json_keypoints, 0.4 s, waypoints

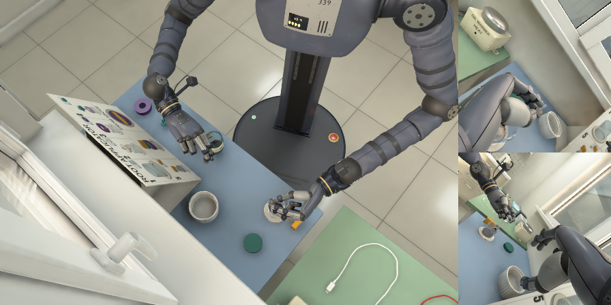R 430 -201 171, 44 37 -82, 37 76 54, 60, tips 15 9 125, 23 85 126, 7 84 125, -10 40 66, -21 39 60. L 496 33 126, 20 -97 -11, -96 -21 17, 0, tips 15 -41 124, 24 -53 126, 6 -53 125, -10 -43 56, -22 -42 51. Base. Camera 809 60 1144, -38 -17 -91, -31 95 -5
{"right": {"points": [377.8, -245.2, 270.0, 415.3, -231.6, 149.9, 445.2, -170.9, 192.9], "thumb": [14.8, 9.4, 124.5], "index": [23.5, 84.9, 125.6], "middle": [6.5, 84.3, 125.1], "ring": [-9.8, 40.1, 65.9], "little": [-21.5, 39.1, 59.7]}, "left": {"points": [472.6, 149.6, 139.0, 486.5, 30.5, 127.3, 505.7, 34.8, 123.8], "thumb": [14.9, -40.9, 124.0], "index": [23.9, -52.5, 125.7], "middle": [6.4, -52.7, 125.2], "ring": [-10.2, -42.7, 56.0], "little": [-22.0, -41.8, 50.8]}, "base": [0.0, 0.0, 0.000]}

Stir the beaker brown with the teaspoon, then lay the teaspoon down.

{"right": {"points": [377.1, -245.0, 270.2, 414.6, -231.5, 150.1, 444.6, -170.5, 193.4], "thumb": [14.9, 8.8, 124.5], "index": [23.5, 84.7, 125.6], "middle": [6.5, 84.5, 125.1], "little": [-21.3, 39.1, 59.8]}, "left": {"points": [445.6, 148.8, 139.4, 459.4, 29.7, 127.6, 478.8, 34.0, 124.1], "thumb": [16.5, -53.9, 119.1], "index": [22.4, -46.8, 123.5], "middle": [5.7, -45.3, 121.4], "ring": [-10.6, -42.2, 55.8], "little": [-21.3, -41.0, 51.4]}, "base": [0.0, 0.0, 0.001]}
